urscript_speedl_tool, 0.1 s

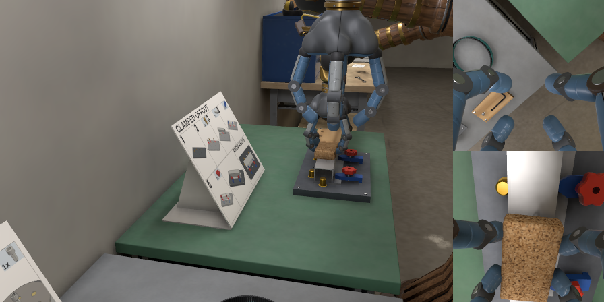R 320 484 1428, -1 100 -1, 52 -1 -85, 72, tips 0 -47 176, 39 17 174, 4 45 176, -43 -12 175. L 191 213 802, 0 100 0, 28 0 96, 60, tips 0 40 179, 40 0 179, 0 -40 179, -39 0 179. Base. Camera 1397, 0 33 94, 100 1 0

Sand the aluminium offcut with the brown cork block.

speedl(in_tool([0.181, -0.168, 0.000, 0.00, 0.00, 0.00]), a=5) # right
rq_move(180) # right
set_thumb([0.000, 0.000, 0.000]) # right
set_index([0.000, 0.000, 0.000]) # right
set_middle([0.000, 0.000, 0.000]) # right
set_ring([0.000, 0.000, 0.000]) # right
speedl(in_tool([0.000, -0.007, 0.004, 0.00, 0.00, 0.00]), a=5) # left
rq_move(177) # left
set_thumb([0.000, 0.000, 0.000]) # left
set_index([0.000, 0.000, 0.000]) # left
set_middle([0.000, 0.000, 0.000]) # left
set_ring([0.000, 0.000, 0.000]) # left
set_base([0.000, 0.000, 0.00])
